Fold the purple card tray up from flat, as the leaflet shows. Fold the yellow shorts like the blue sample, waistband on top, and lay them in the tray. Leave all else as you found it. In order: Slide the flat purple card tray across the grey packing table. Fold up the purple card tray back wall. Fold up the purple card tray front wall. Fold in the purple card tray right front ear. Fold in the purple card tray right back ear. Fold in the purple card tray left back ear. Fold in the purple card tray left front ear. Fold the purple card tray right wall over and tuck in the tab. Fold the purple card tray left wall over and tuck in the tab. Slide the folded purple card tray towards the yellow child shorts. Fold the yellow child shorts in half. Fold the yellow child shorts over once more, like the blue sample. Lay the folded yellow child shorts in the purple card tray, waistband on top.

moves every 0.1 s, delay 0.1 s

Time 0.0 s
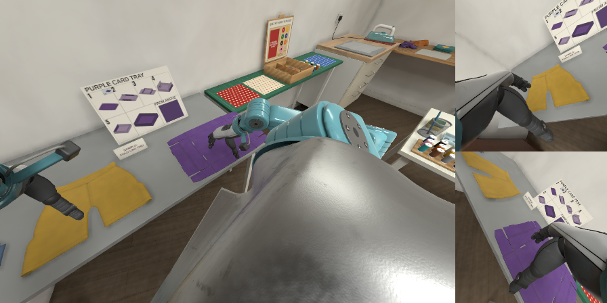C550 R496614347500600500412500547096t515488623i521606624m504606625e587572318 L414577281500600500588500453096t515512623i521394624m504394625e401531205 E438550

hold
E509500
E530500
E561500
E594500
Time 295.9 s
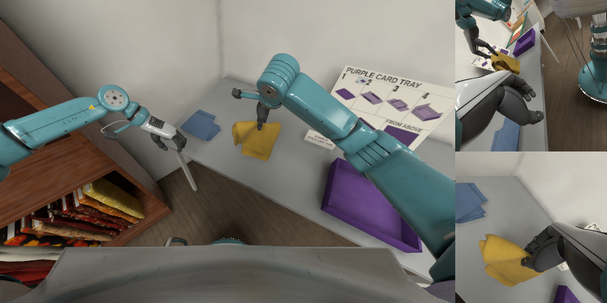C555 R528596346495599487533514593003t515533625i523550626m506551626e582572296 L449613332500600500400500504035t515478625i521428626m504428625e384557280 E500555

hold
hold
hold
hold
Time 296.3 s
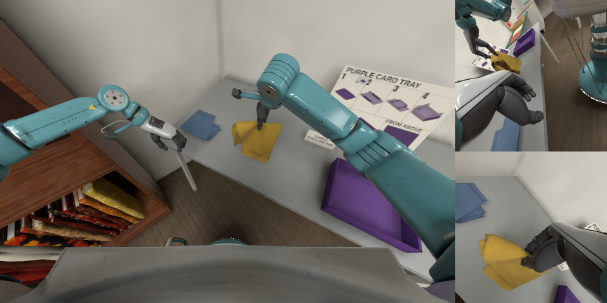C555 R528596346495599487533514593003t515533625i523550626m506551626e582572296 L449613332500600500400500503035t515478625i521428626m504428625e384557280 E500555

hold
hold
hold
hold
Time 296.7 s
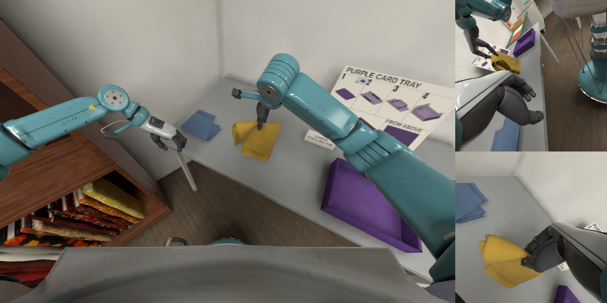C555 R528596346495599487533514593003t515533625i523550626m506551626e582572296 L449613332500600500400500503035t515478625i521428626m504428625e384557280 E500555

hold
hold
hold
hold
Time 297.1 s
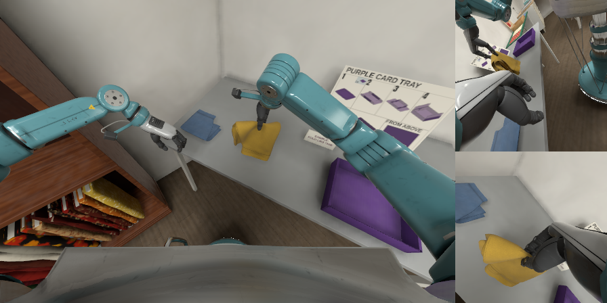C555 R528596346495599487533514593003t515533625i523550626m506551626e582572296 L449613332500600500400500503035t515478625i521428626m504428625e384557280 E500555

hold
hold
hold
hold
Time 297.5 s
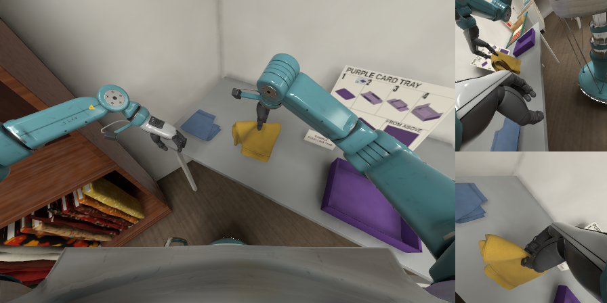C555 R528596346495599487533514593003t515533625i523550626m506551626e582572296 L449613332500600500400500503035t515478625i521428626m504428625e384557280 E500555

hold
hold
hold
hold
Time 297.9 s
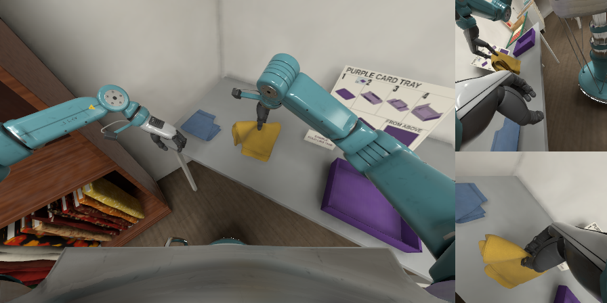C555 R528596346495599487533514593003t515533625i523550626m506551626e582572296 L449613332500600500400500503035t515478625i521428626m504428625e384557280 E500555

hold
hold
hold
hold
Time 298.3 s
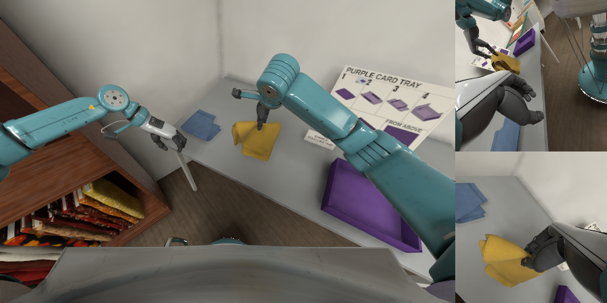C555 R528596346495599487533514593003t515533625i523550626m506551626e582572296 L449613332500600500400500503035t515478625i521428626m504428625e384557280 E500555

hold
hold
hold
hold
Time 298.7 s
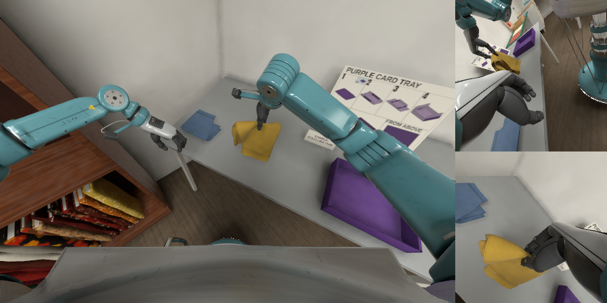C555 R528596346495599487533514593003t515533625i523550626m506551626e582572296 L449613332500600500400500503035t515478625i521428626m504428625e384557280 E500555

hold
hold
hold
hold
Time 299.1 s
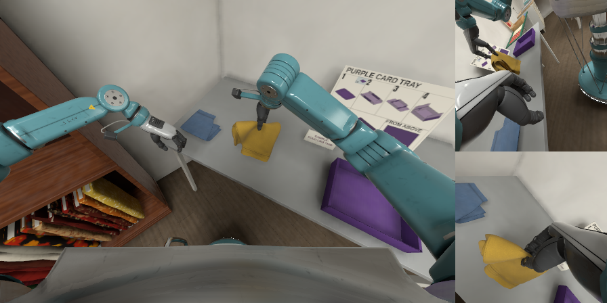C555 R528596346495599487533514593003t515533625i523550626m506551626e582572296 L449613332500600500400500503035t515478625i521428626m504428625e384557280 E500555

hold
hold
hold
R507498497500498500500e511494499
R515497494500495500500e524489497
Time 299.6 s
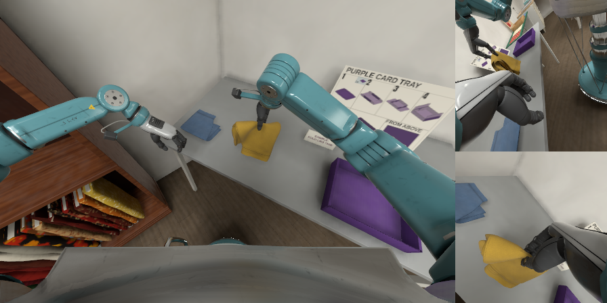C555 R528596346495599487533514593003t515533625i523550626m506551626e582572296 L449613332500600500400500503035t515478625i521428626m504428625e384557280 E500555

R524495490500492500500e535484492
R529495487500490500500e539485486
R533494485500489500500e541489480
R536494484499488500500
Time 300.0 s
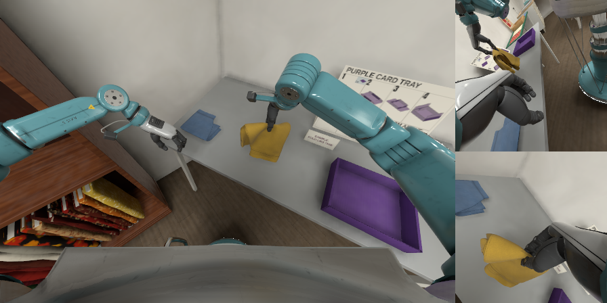C555 R539594341497599487522513597003t515533625i523550626m506551626e600565291 L449613332500600500400500503035t515478625i521428626m504428625e384557280 E500555

R538493485499487500500
R538493485500487500500
R537495484500487500500
R537496483500487500500
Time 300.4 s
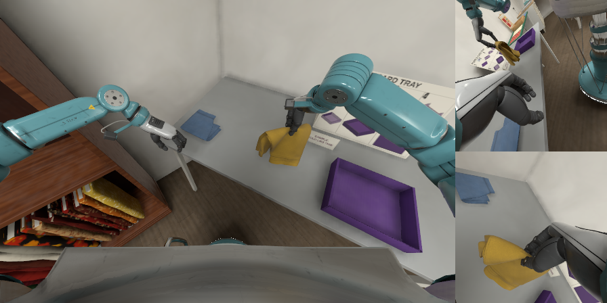C555 R555591335500599487503513599003t515533625i523550626m506551626e616561277 L449613332500600500400500503035t515478625i521428626m504428625e384557280 E500555

R537498483499487500500
R537500483499486500500
R537500484500486500500
R538500484500486501500
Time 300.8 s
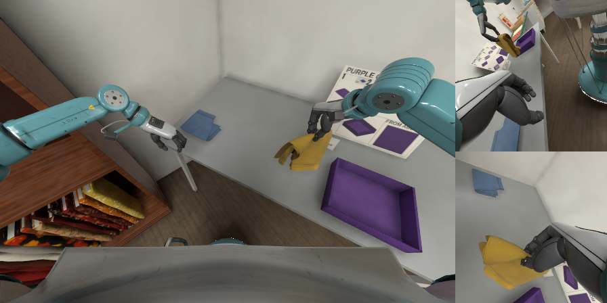C555 R569591328502599486486514598003t515533625i523550626m506551626e626556265 L449613332500600500400500503035t515478625i521428626m504428625e384557280 E500555

R538500483499486501500
R538500483499486500500
R537499483500486500500
R537499483500485500500
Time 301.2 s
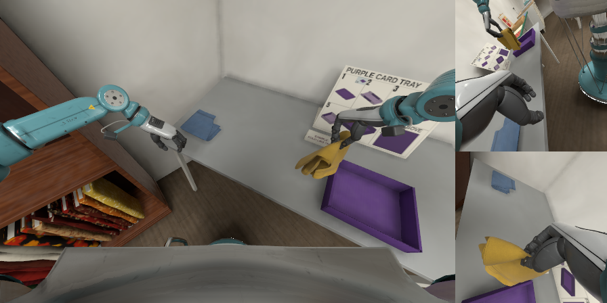C555 R587591320505599487463514592003t515533625i523550626m506551626e635541243 L449613332500600500400500503035t515478625i521428626m504428625e384557280 E500555

R538500483500485500500
R538500484500486500500
R537500483500486500500
R537500483500486500500e498486484
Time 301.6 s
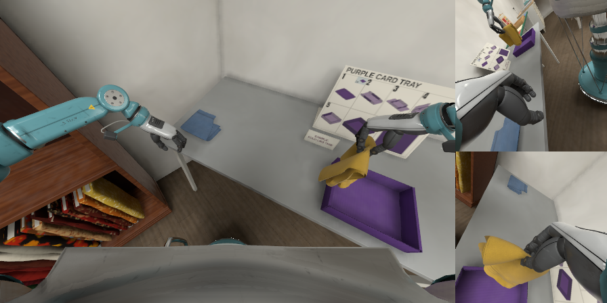C555 R603591313507599489445514582003t516533625i523551626m506551626e635529231 L449613332500600500400500503035t515478625i521428626m504428625e384557280 E500555

R537502482499486499500e498491487
R537503482499486499500e499495489
R537503482500486500500
R537502481500486500500
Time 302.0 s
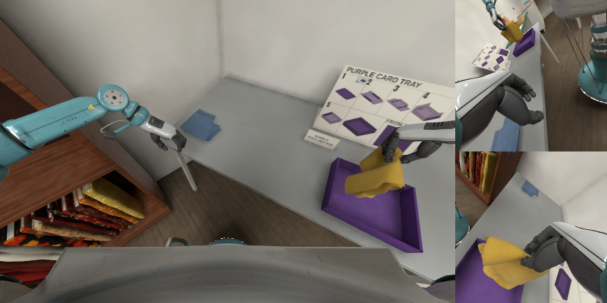C555 R617592307510599490431514571003t516533625i523551626m506551626e634526227 L449613332500600500400500504035t515478625i521428626m504428625e384557280 E500555

R536503481500486500500
R535503482500487499500
R534506483499489499500
R530507484499492499500
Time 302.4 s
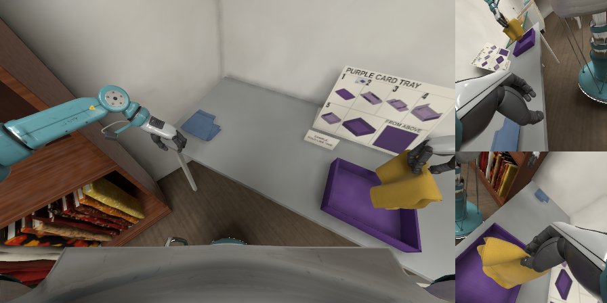C555 R634594298511599493418514555002t516533625i523551626m506550626e634526225 L449614332500600500400500503035t515478625i521428626m504428625e384558280 E500555

R524508488
R517507491
R508504495
R502501498
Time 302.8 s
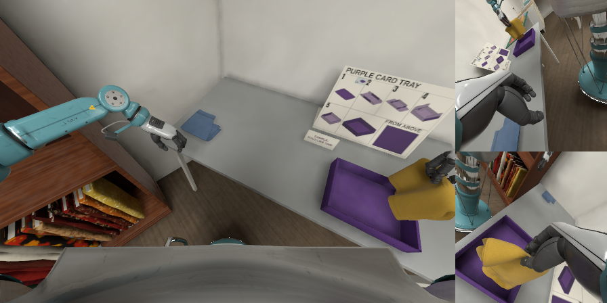C555 R643596294512599493415514551002t516533625i523551626m506550626e634527225 L449614332500600500400500503035t515478625i521428626m504428625e384558280 E500555

hold
hold
hold
hold
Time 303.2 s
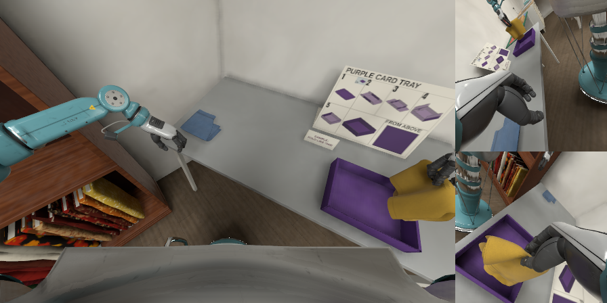C555 R644597293512599493415514551002t516533625i523551626m506550626e634527225 L449614332500600500400500503035t515478625i521428626m504428625e384558280 E500555

hold
hold
hold
hold
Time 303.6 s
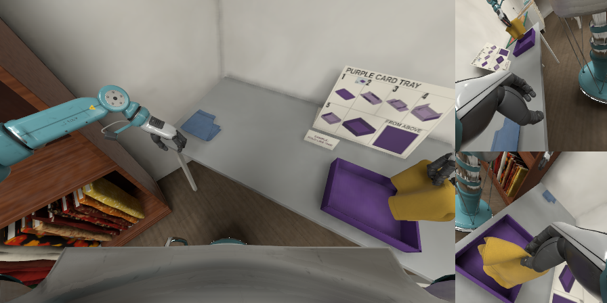C555 R644597293512599493415514551002t516533625i523551626m506550626e634527225 L449614332500600500400500503035t515478625i521428626m504428625e384558280 E500555

hold
hold
hold
hold
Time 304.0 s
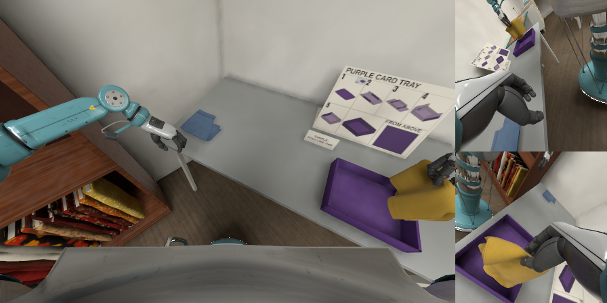C555 R644597293512599493415514551002t516533625i523551626m506550626e634527225 L449614332500600500400500503035t515478625i521428626m504428625e384558280 E500555

hold
hold
hold
hold
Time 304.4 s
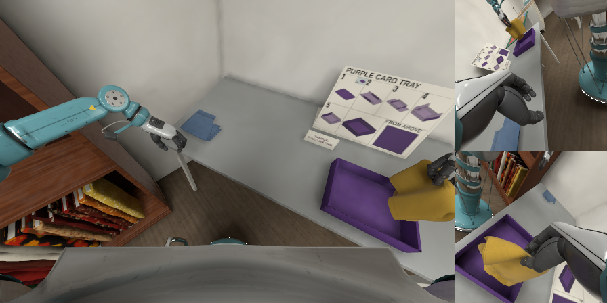C555 R644597293512599493415514551002t516533625i523551626m506550626e634527225 L449614332500600500400500503035t515478625i521428626m504428625e384558280 E500555

hold
hold
hold
hold
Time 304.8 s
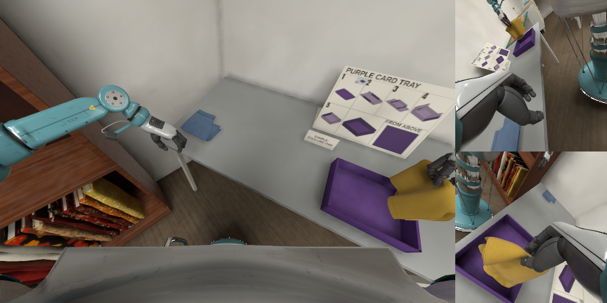C555 R644597293512599493415514551002t516533625i523551626m506550626e634527225 L449614332500600500400500503035t515478625i521428626m504428625e384558280 E500555

hold
hold
hold
hold
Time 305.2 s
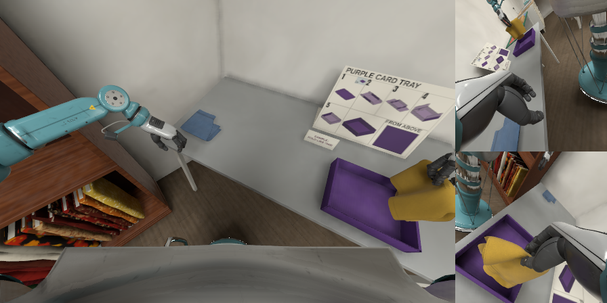C555 R644597293512599493415514551002t516533625i523551626m506550626e634527225 L449614332500600500400500503035t515478625i521428626m504428625e384558280 E500555

hold
hold
R500505500500499500500
R500510500
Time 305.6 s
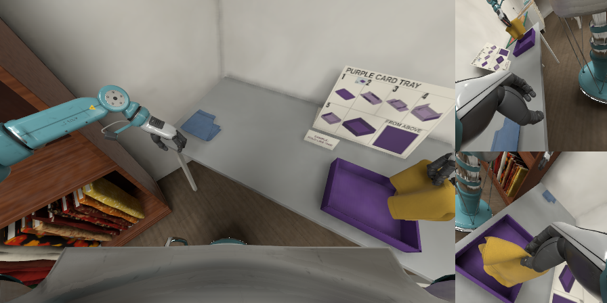C555 R644597293512599493415514550002t516533625i523551626m506550626e634527225 L449614332500600500400500503035t515478625i521428626m504428625e384558280 E500555

R500515500499499499500
R500519500498500497500
R499521500497500494500
R498521501496500492500
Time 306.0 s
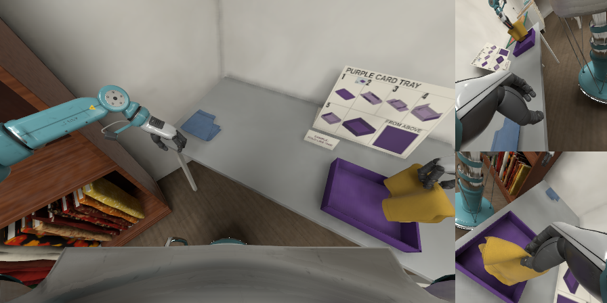C555 R644605293517598490415519550002t516533625i523551626m506550626e635529227 L449614332500600500400500503035t515478625i521428626m504428625e384558280 E500555

R497519501494500489500
R497518502492500487500
R495516503491500485500
R493516503490500484500
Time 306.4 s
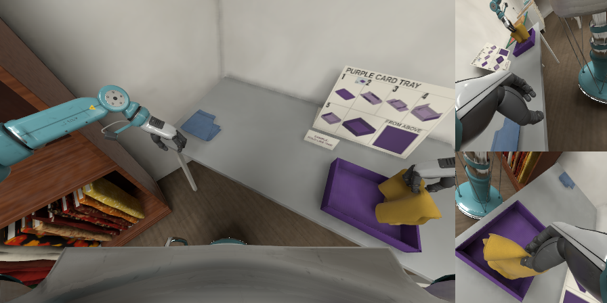C555 R643613293534592480421540546002t516533625i523550626m506550625e635532231 L449614332500600500400500503035t515478625i521428626m504428625e384558280 E500555

R493516504490500484500
R492515505491500484500
R492514505492500485500m499490495
R493512504493499487500
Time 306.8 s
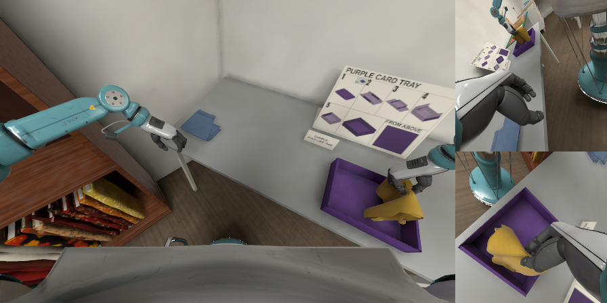C555 R641618295552580469431560540002t516533625i523550626m506550625e635537236 L449614332500600500400500503035t515478625i521428626m504428625e384558280 E500555

R494508504495499490500
R496505503497500494500i496482492
R498503502
R499501500500500499500m500490495
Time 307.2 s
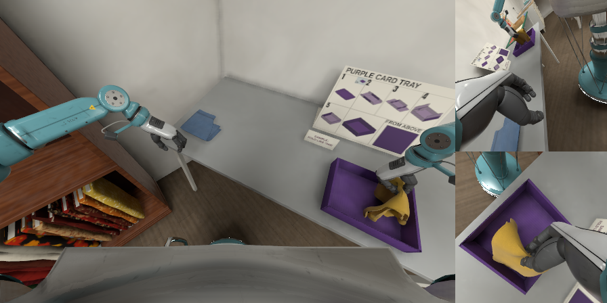C555 R639621296561571464439571536002t516532625i523550626m505550625e635544242 L449614332500600500400500504035t515478625i521428626m504428625e384558280 E500555

Rt503531488i496482491m500489495
R500500500i496482491
Rt503532487i496481491
Rm503490495
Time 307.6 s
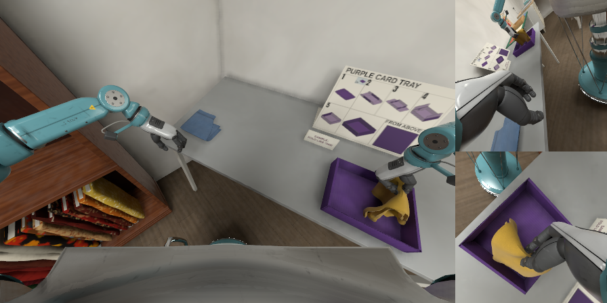C555 R639621296561571465439571536002t515532625i522550625m502548626e635544242 L449614332500600500400500503035t515478625i521428626m504428625e384558280 E500555

hold
hold
Rt503533487
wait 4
R500494499500500501500
R501488499501500502500
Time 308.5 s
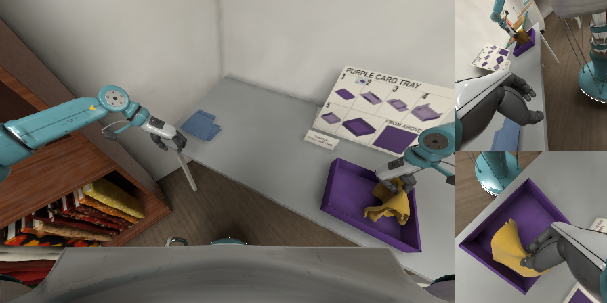C555 R639621296561571465439570536002t515532625i522549625m502548626e635543242 L449614332500600500400500503035t515478625i521428626m504428625e384558280 E500555

R502481499502500504500
R502476499503500505500
R503473498503500505500
R505471497503500506500
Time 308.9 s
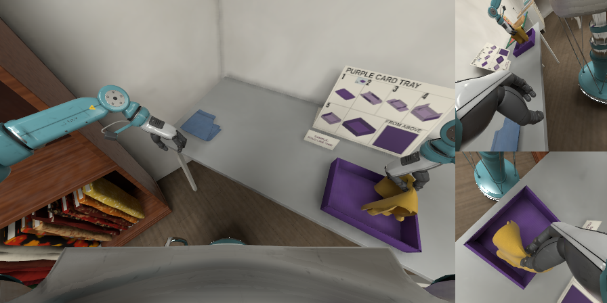C555 R640613296557575467435566538002t515532625i522549625m502548626e635539239 L449614332500600500400500503035t515478625i521428626m504428625e384558280 E500555

R507470496503500507500
R509470496504501507500
R511472494504501506500
R513474492503500505500
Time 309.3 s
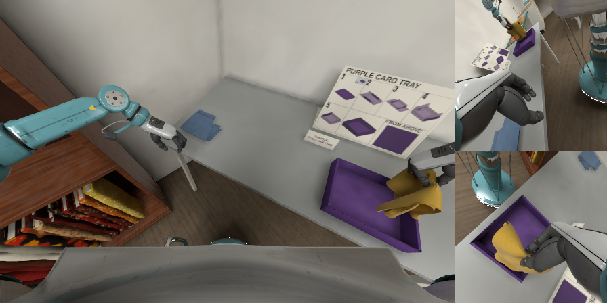C555 R643601294549582471429557542002t515532625i522549625m502548626e635532233 L449614332500600500400500503035t515478625i521428626m504428625e384558280 E500555

R516477491502500505500
R519480490502500504500
R522487488
R524494486500500501500
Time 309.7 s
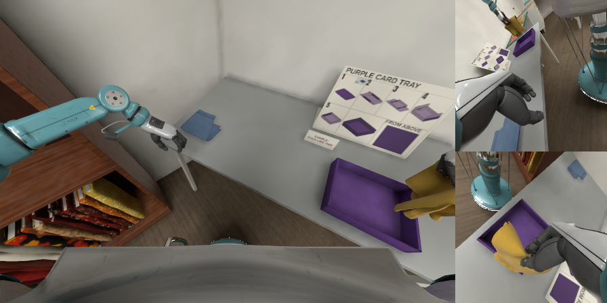C555 R650592290544586475426551543002t515532625i522549625m502548626e634527227 L449614332500600500400500503035t515478625i521428626m504428625e384558280 E500555

R525498485
R525500485
R526501485
R525503486
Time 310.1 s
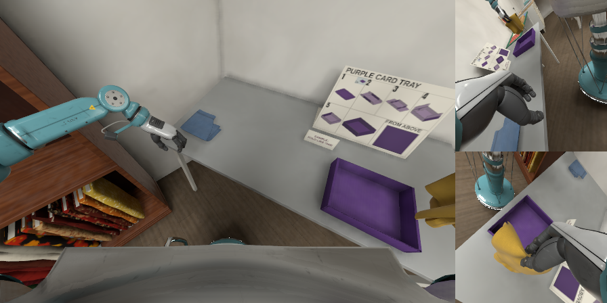C555 R662591283543587474425550543002t515532625i522549625m502548626e634525224 L449614332500600500400500503035t515478625i521428626m504428625e384558280 E500555

R523509487
R520515488
R518519490
R516521491
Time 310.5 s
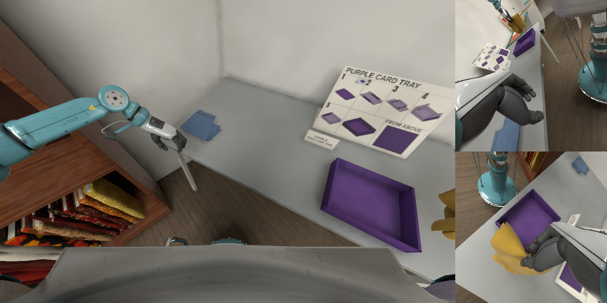C555 R670596278543587474425550543002t515532625i522549625m502548626e634525224 L449614332500600500400500503035t515478625i521428626m504428625e384558280 E500555

R511524493
R506527496
R498526501500500499500
R492522505499500498500
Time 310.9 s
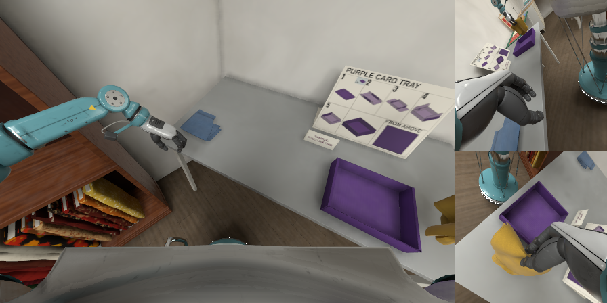C555 R674606276543586474425550543002t515532625i522549625m502548626e635528227 L449614332500600500400500503035t515478625i521428626m504428625e384558280 E500555

R490516506499500497500
R491512505499500498500
R489509506499500498500
R486507508499500498500
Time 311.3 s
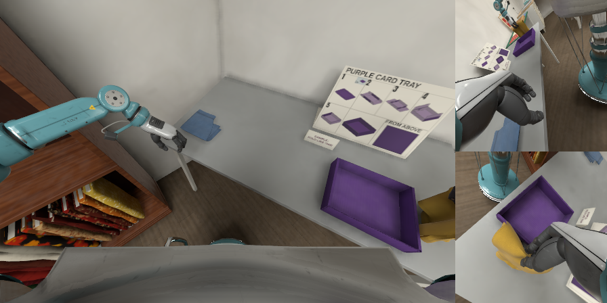C555 R670613278546585473427553543002t515532625i522549625m502548626e635530229 L449614332500600500400500503035t515478625i521428626m504428625e384558280 E500555

R482506511499500497500
R480505511498500496500
R478505512497500496500
R479505512497500495500
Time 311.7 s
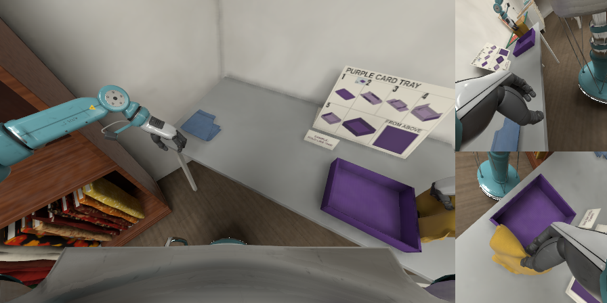C555 R663615282550581471430558541002t515532625i522549625m502548626e635531230 L449614332500600500400500503035t515478625i521428626m504428625e384558280 E500555

R479506512497500494500
R479508512497500494500
R479510512497500495500
R480511511497500496500
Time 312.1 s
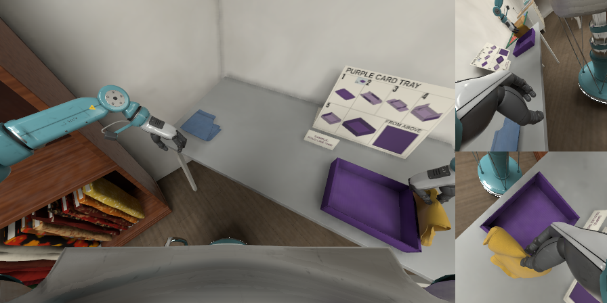C555 R654618287557576467435566538002t515532625i522549625m502548626e635534233 L449614332500600500400500503035t515478625i521428626m504428625e384558280 E500555

R482511510497500496500
R484511509498500496500
R487510508
R489507506
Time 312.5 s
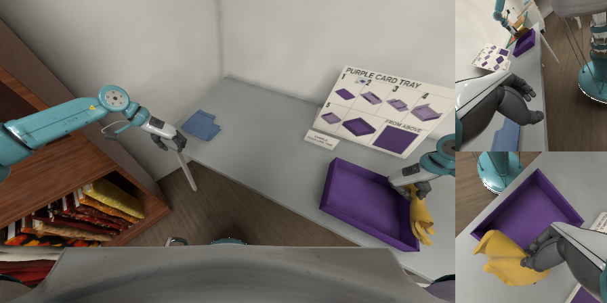C555 R646623292561571464439571536002t515532625i522549625m502548626e635541239 L449614332500600500400500504035t515478625i521428626m504428625e384558280 E500555

R493504504
hold
hold
hold
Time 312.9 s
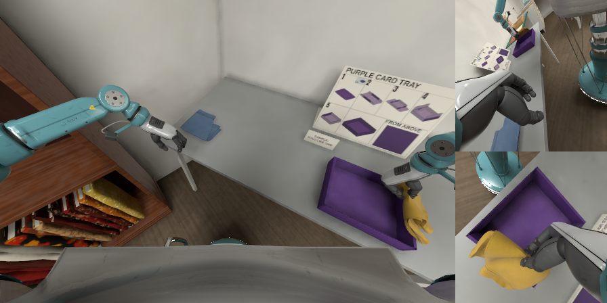C555 R645625293561571465439570536002t515532625i522549625m502548626e635542240 L449614332500600500400500503035t515478625i521428626m504428625e384558280 E500555

hold
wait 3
R501500500499500500500
hold
hold
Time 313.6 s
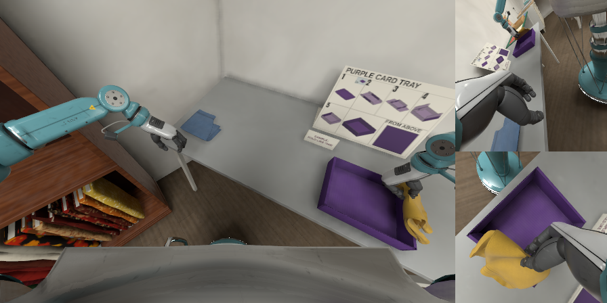C555 R645625293561571464439571535002t515532625i522549625m502548626e635543241 L449614332500600500400500503035t515478625i521428626m504428625e384558280 E500555

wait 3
R497500502
R494501503501500500500
R492502505501500501500
R491504505
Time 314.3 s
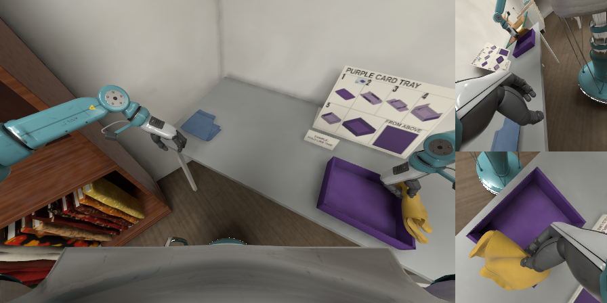C555 R644625294561571464439570536002t515532625i522549625m502548626e635543241 L449614332500600500400500503035t515478625i521428626m504428625e384558280 E500555

R489504507501500501500
R487504507501500501500
R487504507501500502500
R487505507501500502500
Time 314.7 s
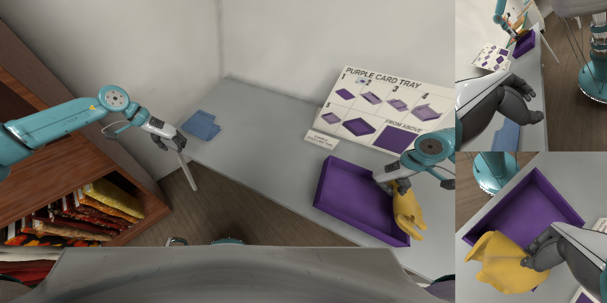C555 R638627297559573465437569537002t515532625i522549625m502548626e634546243 L449614332500600500400500503035t515478625i521428626m504428625e384558280 E500555

R488506507501500502500
R488506507502500503500
R489506507502500504500
R489507506503500505500
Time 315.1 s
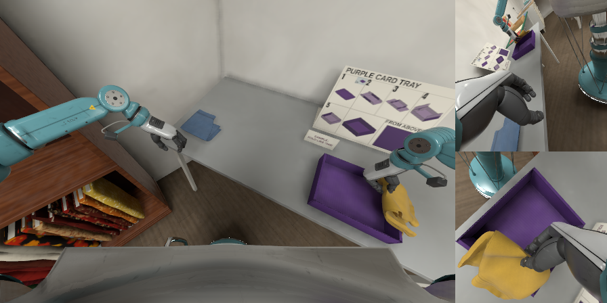C555 R633629300556576467435565538002t515532625i522549625m502548626e634548245 L449614332500600500400500503035t515478625i521428626m504428625e384558280 E500555

R490507506503500505500
R491506505503500505500
R492505504502500504500
R494504503502500503500
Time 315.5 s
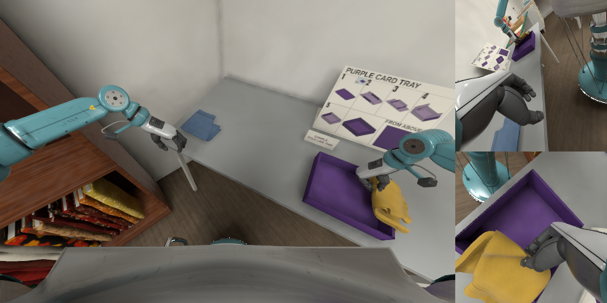C555 R629632302551581470430559541002t515532625i522549625m502548626e633549246 L449614332500600500400500503035t515478625i521428626m504428625e384558280 E500555

hold
hold
R500500500
hold
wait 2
